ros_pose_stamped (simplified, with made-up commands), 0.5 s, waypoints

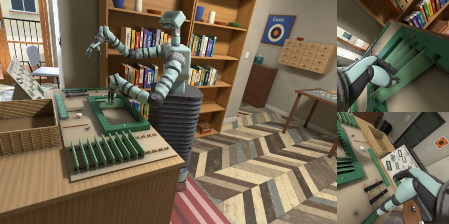R 612 -25 301, 0 0 -100, 70 72 0, 81, tips 13 -10 103, 18 89 104, 3 90 105. L 452 214 49, 1 9 -100, -46 88 7, 2, tips 13 -33 104, 20 -47 106, 5 -48 106. Base. Camera 275 1520 600, -15 -90 -40, -99 11 13
right_pose: {position: {x: 0.6124, y: -0.0252, z: 0.3008}, orientation: {x: -0.375, y: -0.927, z: 0.001, w: 0.001}}
right_gripper: {position: 0.0806}
right_thumb: {thumb_x: 0.0127, thumb_y: -0.0104, thumb_z: 0.1033}
right_index: {index_x: 0.0178, index_y: 0.0891, index_z: 0.1042}
right_middle: {middle_x: 0.0034, middle_y: 0.0897, middle_z: 0.1053}
left_pose: {position: {x: 0.4523, y: 0.2141, z: 0.0494}, orientation: {x: -0.237, y: 0.971, z: 0.042, w: 0.016}}
left_gripper: {position: 0.0021}
left_thumb: {thumb_x: 0.0127, thumb_y: -0.0328, thumb_z: 0.1043}
left_index: {index_x: 0.0202, index_y: -0.0471, index_z: 0.1064}
left_middle: {middle_x: 0.0052, middle_y: -0.0480, middle_z: 0.1060}
base: {forward: 0.0000, left: 0.0000, turn_left: 0.000}

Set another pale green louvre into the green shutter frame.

right_pose: {position: {x: 0.6130, y: -0.0249, z: 0.3006}, orientation: {x: -0.375, y: -0.927, z: 0.001, w: 0.001}}
right_thumb: {thumb_x: 0.0126, thumb_y: -0.0103, thumb_z: 0.1033}
right_index: {index_x: 0.0178, index_y: 0.0890, index_z: 0.1043}
right_middle: {middle_x: 0.0034, middle_y: 0.0896, middle_z: 0.1053}
left_pose: {position: {x: 0.4533, y: 0.2147, z: 0.0471}, orientation: {x: -0.237, y: 0.970, z: 0.040, w: 0.015}}
left_gripper: {position: 0.0056}
left_thumb: {thumb_x: 0.0130, thumb_y: -0.0309, thumb_z: 0.1042}
left_index: {index_x: 0.0202, index_y: -0.0494, index_z: 0.1066}
left_middle: {middle_x: 0.0049, middle_y: -0.0505, middle_z: 0.1063}
